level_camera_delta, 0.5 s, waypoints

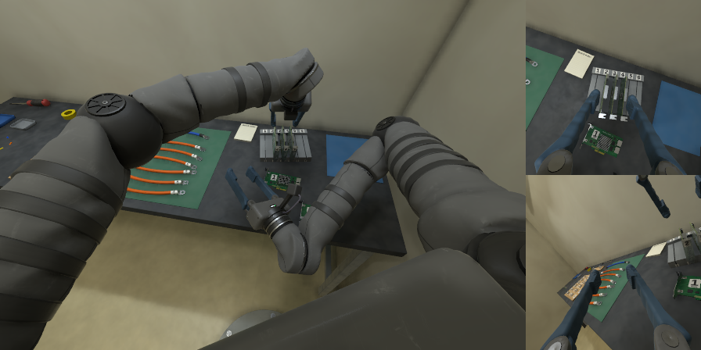R -60 438 368, -53 -1 85, 76 43 49, 51. L 70 406 569, -1 84 55, 100 1 1, 54. Camera 572, 0 77 64, 100 0 0

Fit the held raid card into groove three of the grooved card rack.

R500500500500500500500 L500487500500499500570
